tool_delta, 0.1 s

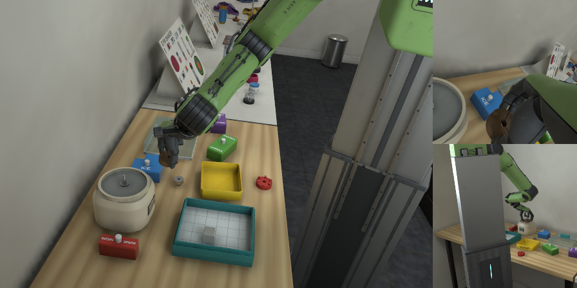R -71 530 749, -6 100 7, -40 -9 91, 43, tips 15 17 124, 24 75 125, 6 75 125, -10 43 56. Base. Camera 683, 5 54 84, 100 -10 0

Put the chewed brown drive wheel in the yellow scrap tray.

R447506508501499506485t502520496i499490498m500490498r500500500 B500500500
